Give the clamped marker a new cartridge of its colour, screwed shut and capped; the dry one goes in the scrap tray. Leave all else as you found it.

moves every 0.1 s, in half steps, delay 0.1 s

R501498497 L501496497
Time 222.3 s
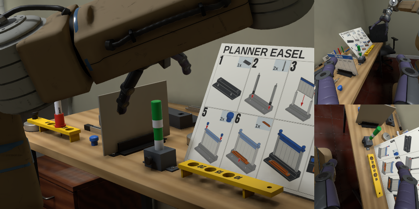C513 R495547482497573568584464542126t500426646i500574647e529501393 L406545551591507460459513410126t500575646i500426647e304547533

B502503498
B506510491
B512519482
R497498502 L497500502 B519529474
B525537467
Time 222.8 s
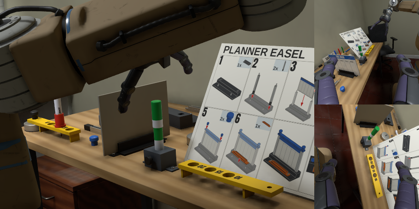C513 R495547485500573568585464538126t500426646i500574647e526501394 L409544557590507456456513411126t500575646i500426647e306547541

B530545460
B534549456
B536552454
B538555450
B536553452
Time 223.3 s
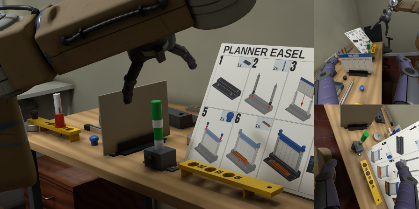C513 R498547502511573567590464524126t500426646i500574647e515501406 L424545587581507442442513420126t500575646i500426647e319547584

B536552453
B533548457
B528542462
B524536468
B518527476
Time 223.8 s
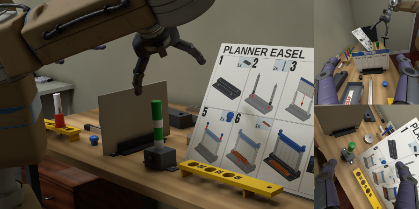C513 R503547517521573564593464510126t500426646i500574647e504501419 L444545612571507430430513430126t500575646i500426647e340547628

B511517485
B505508493
hold
hold
hold
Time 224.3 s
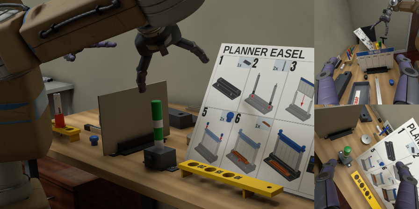C513 R504547520524573564593464506126t500426646i500574647e501501424 L449545618568507427427513433126t500575646i500426647e348547640

hold
R498498501504514514500t500510500i500490500 L505500497497498502500t500489500i500511500
R497498499508530525500t500512500i500488500 L512500493495496503500t500488500i500512500
R497498499508538533500t500511500i500489500 L522502486489494505500t500489500i500511500
R496500500506542536500t500508499i500490499 L533504482483494506500t500492499i500510499
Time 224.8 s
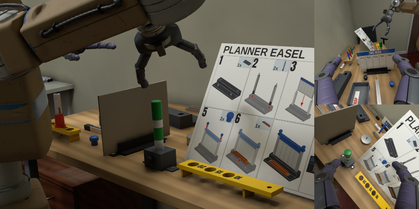C513 R504548520524574563597476491111t500436646i500563647e501500425 L451545617570506428428510431111t500564646i500437647e349548640

R493500504505544539500t500506500i500489500 L542502477483498506500t500494500i500511500
R492500507503546540500t500505500i500489500 L543500471484502505500t500494500i500511500
R492500510502550541500t500506500i500488500e500468535 L543496467485506502500t500494500i500512500
R492502510500556542500t500507500i500489500e497460534 L542492461488510500500t500493500i500512500
R491502508500560542500t500508500i500489500e498468539 L537490457493514500500t500493500i500512500
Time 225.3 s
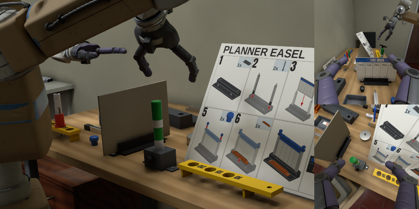C513 R502548522521581555585512449086t500445646i500548647e502495432 L463546610568497427427496432085t500554646i500452647e356551643

R491502508500560542500t500508500i500488500e497470537 L533490454496518498500t500492500i500512500
R492502510500564542500t500508500i500488500e494468536 L530488453498520497500t500492500i500512500
R492500510500568542500t500508500i500494500e496474540 L529486452502524496500t500492500i500512500
R489500509499572540500t500508500i500495500e492472540 L525486449505526497500t500492500i500511500
R491502508498572539500t500510500i500496500e491474538 L523486449510528497500t500489500i500505500
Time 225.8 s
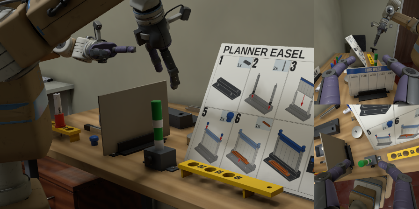C513 R500550525516589543532536412059t500458646i500534647e501487442 L472543598552494415415497448056t500542646i500469647e373550650

R491502508497574537500t500501500i500498500e494482541 L522486447514532496500t500488500i500504500
R492502510499578536500t500510498i500482496e490478541 L522488447518534496500t500488500
R492502510497580534500t500505500i500499500e488478542 L524492448524536497500t500492498i500515496
R492502510495580531500e487480543 L527496448529534498500t500496500i500501500
R491502508494584529500e486482546 L531504451534528503500
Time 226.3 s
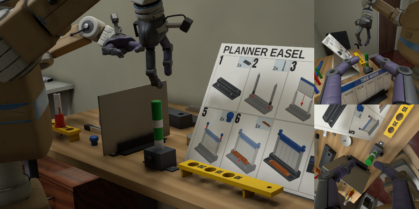C513 R498551528511595529455531416039t500469646i500524646e498480453 L478542584524507403403505477030t500526645i500480645e400548652

R491502508493584527500t500501500e488488545 L531512455537522508500
R491500508494584525500e485486544 L529518459537514508500
R490502511492586521500e485488544 L529524459535508507500e572442472
R490502511491586520500e481488546 L528526462535504507500e559444474
R492506510490584518500e483494545 L525528464534502505500e552448473
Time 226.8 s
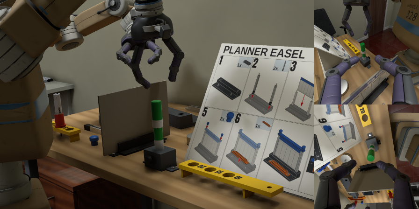C513 R496552531506599515404510475044t500469646i500530647e493475465 L486549573507539408400502494034t500526646i500475647e425532647

R492510510489584513500e483496545 L522528468531500505500e543456474
R491514508490584511500e487502548 L518524472527498502500
R492518507491584508500e490506541 L513518478520498502500
R493522504492584507500e497514534 L507510484512500500500
R495522503496580505500e503516524 L502502492504500500500
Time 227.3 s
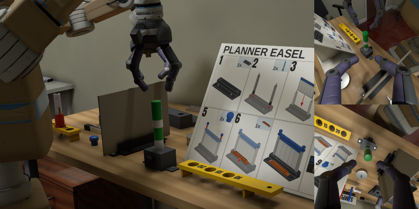C513 R494557533501600502414500551044t500470646i500530647e489474476 L492556566504559419400500495034t500526646i500475647e436522640

R496522500498578504500e503514517
R497520499498576501500e507516512
R498520497500574500500
R498520497502570499500e512518504
R498520497502570499500e507512503
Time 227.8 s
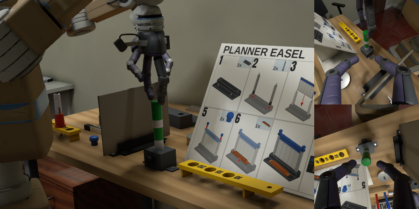C513 R494563534500600500469500595044t500470646i500530647e491479480 L492557566505560420400500494034t500526646i500475647e437522640

R499518498500566500500e508514505
R499520498500564500500
R499518498500560500500
R498516497502556499500e508512502
R498512497502552499500e501502502
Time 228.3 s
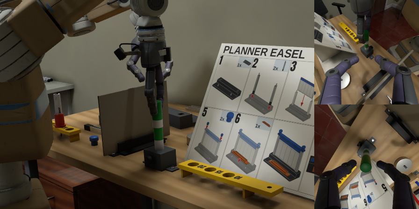C513 R494569534500600500527500596044t500470646i500530647e493483481 L492557566505560420400500494034t500526646i500475647e437522640

R498508497500546500500e502506503
R498504497500528500500e504508502
R499502498
hold
hold
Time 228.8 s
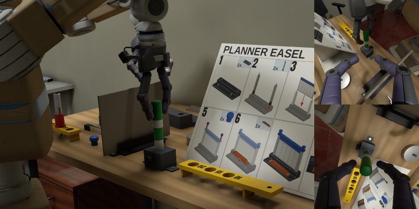C513 R494571534500600500552500585044t500470646i500530647e494484482 L492557566505560420400500494034t500526646i500475647e437522640

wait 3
R497496495 L497496495
hold
L497496495
hold
hold
R498510497t500505500i500495500
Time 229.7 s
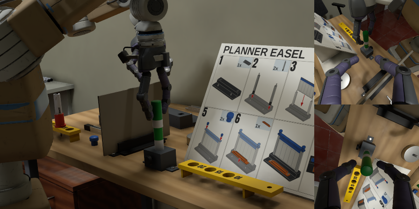C513 R493571534500600500552500586044t500470646i500530647e494484481 L492556566505560420400500494034t500526646i500475647e437522640

R498522497i500494500
R499524498t500505500
R499518498t500505500i500494500
R499512498t500505500i500494500
R498506497t500505500i500494500
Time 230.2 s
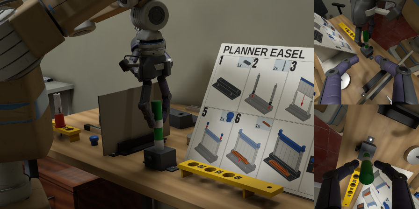C513 R494576534500600500552500586030t500476646i500523647e495487482 L492556566505560420400500494034t500526646i500475647e437522640

Rt500505500i500494500
Rt500505500i500494500
Rt500505500i500499500
R499498498500494500500t500506498i500489496
R499498498500458500500t500520490i500468483
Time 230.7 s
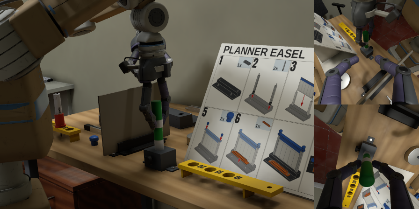C513 R493577534500600500551500586020t500482646i500518648e496488482 L492556566505560420400500494034t500526646i500475647e437522640

R499498498500416500500t500532480i500453467
R498498497500398500500t500536477i500451462e488482503
R498496497500394500500i500451463
R499496498500394500500
R497496499500392500500t500534479e484482505
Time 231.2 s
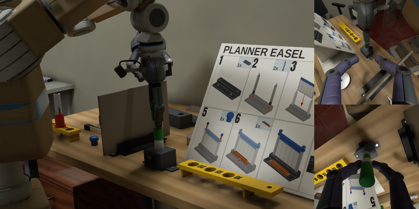C513 R494577534500600500473500596015t500484645i500516646e493484483 L492556566505560420400500494034t500526646i500475647e437522640

R497496499500396500500
R497496499500396500500
R497496499500394500500
R496496498500394500500e482482509
R496496498500392500500
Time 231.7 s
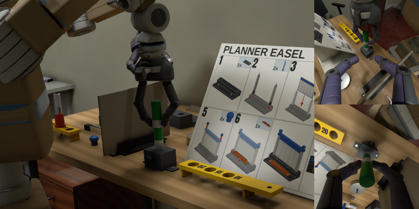C513 R494577534500600500405500531015t500484645i500516646e490480483 L492556566504560420400500494034t500526646i500475647e437522640

R496496498500392500500
R496496498500394500500
R498496497500394500500
R498496497500394500500
R496496498500392500500e496498505
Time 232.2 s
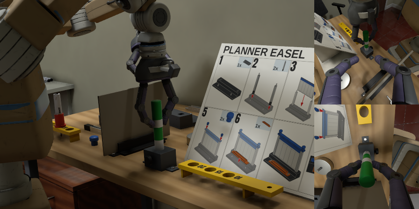C513 R494577534499600500422499437015t500484645i500516646e485475485 L492556566505560420400500494034t500526646i500475647e437522640

R498496497502392499500e501502502
R498496497502396499500e503502501
R498496497500396500500e499502503
R498496497500394500500e504506502
R498494497500394500500e503504501
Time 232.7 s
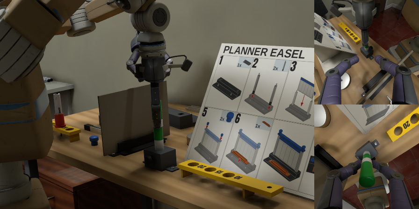C513 R493577534499600500510500401015t500484645i500516646e484475485 L492557566505560420400500494034t500526646i500475647e437522640

R498496497502392499500e503504501
R498496497502396499500
R499496498500396500500e501502502
R499496498500394500500e507506500
R499496498500392500500
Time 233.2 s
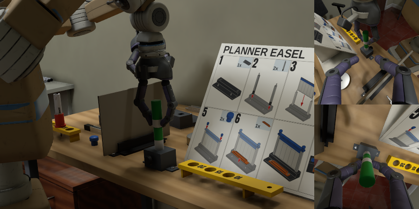C513 R493577534500600500589500455015t500484645i500516646e484474486 L492556566505560420400500494034t500526646i500475647e437522640

R499496498500394500500
R499496498500402500500
R499496498500436500500
hold
hold
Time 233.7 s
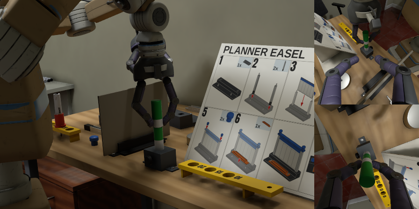C513 R493577534500600499595500530015t500484645i500516646e481473487 L492556566505560420400500494034t500526646i500475647e437522640

hold
Rt500519491i500471486
R499496498500504500500t500501500i500499500
R499496498500506500500t500498500i500502500
R498496497500512500500t500496500i500504500
R498498497502548499500t500493500i500507500
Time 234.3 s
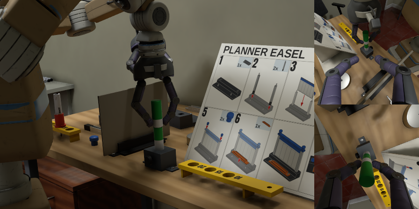C513 R493576534500600499596500527021t500481646i500519647e481473487 L492556566505560420400500494034t500526646i500475647e437522640

R498498497502588499500t500492500i500508500
R498498497501606502500t500495500i500505500
R499498498501608502500
R499498498500610500500
R499498498500610500500
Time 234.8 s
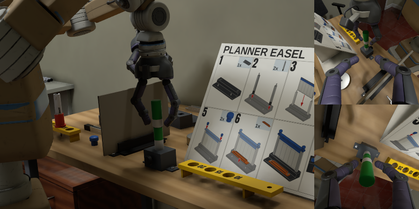C513 R493577534500600500584500445035t500474645i500525647e486476484 L492556566505560420400500494034t500526646i500475647e437522640

R498498497500610500500t500500501
R498498497500610500500
R498498497500610500500
R498498497500610500500
R499498498500612500500
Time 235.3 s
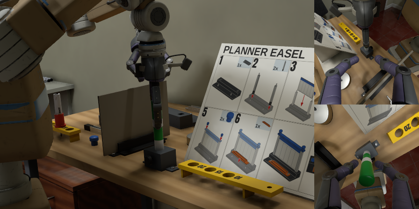C513 R493576534500600500497500400035t500474646i500525647e491481483 L492556566505560420400500494034t500526646i500475647e437522640

R499498498500612500500
R499498498500610500500e509518504
R498498497500610500500
R498498497500612500500
R498498497500610500500
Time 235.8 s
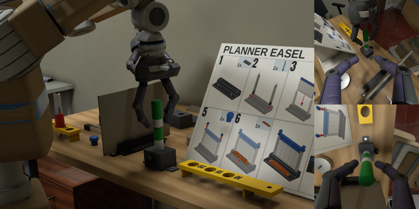C513 R493576534500600500412500452035t500474646i500525647e495486482 L492556566505560420400500494034t500526646i500475647e437522640

R498498497500610500500e504510502
R499498498500610500500e498500504
R499498498500610500500e498498504
R499496498500610500500e499500503
R498498497500610500500
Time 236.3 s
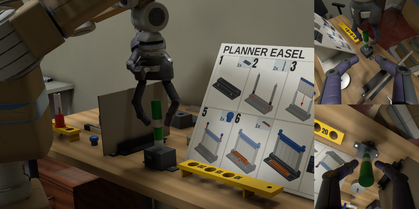C513 R493576534500600500414500551035t500474646i500525647e496488482 L492556566505560420400500494034t500526646i500475647e437522640

R498498497500610500500e501504502
R499498498500610500500e498498501
R499498498502610499500e498498501
R498498497502610499500
R498496497500612500500e500500500
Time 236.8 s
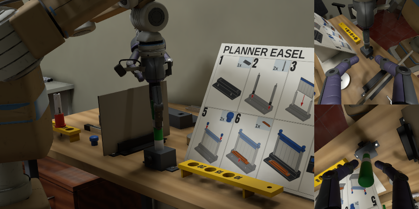C513 R493577534501600500498500600035t500474646i500525647e496488482 L492556566505560420400500494034t500526646i500475647e437522640

R499498498501612502500
R499498498502602499500e504508500
R498498497500564500500
R498496497500524500500
hold
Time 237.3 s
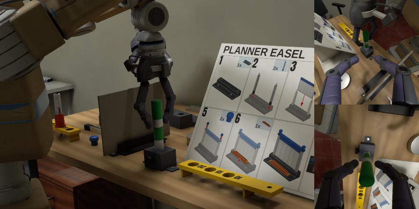C513 R493576534500600500571500570035t500474646i500525647e497490482 L492556566505560420400500494034t500526646i500475647e437522640

hold
R499498498500496500500t500506500i500495500
hold
R499498498500496500500t500506500i500495500
R501498497502494499500t500506500i500495500
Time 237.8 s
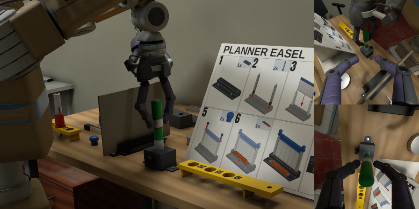C513 R493576534500600500571500571026t500479646i500522647e497490482 L492556566505560420400500494034t500526646i500475647e437522640

R498498497502494499500t500506500i500495500
R498498497500488500500t500501499i500495500
R499498498500452500500t500502499i500499500
R499498498500412500500t500516493i500479491
R499498498500394500500t500531484i500462477e488480503
